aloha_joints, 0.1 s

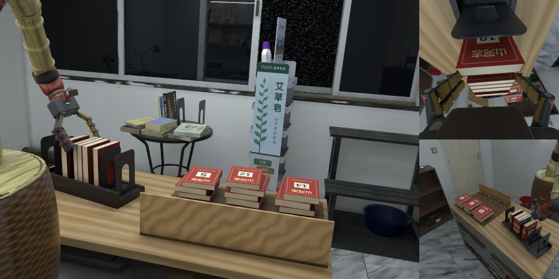R joints -18 46 17 79 -34 63 -32, 635 48 175, -14 -56 -81, 95 -29 4, 124. Torso joints 404. Base. Camera -595 -602 588, 95 15 -27, 17 -98 5
[-0.306, 0.803, 0.300, 1.370, -0.590, 1.097, -0.561, 0.94, 0.404, 0.000, 0.000, 0.000]

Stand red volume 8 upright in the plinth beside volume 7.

[-0.299, 0.819, 0.287, 1.350, -0.569, 1.124, -0.602, 0.94, 0.404, 0.000, 0.000, 0.000]
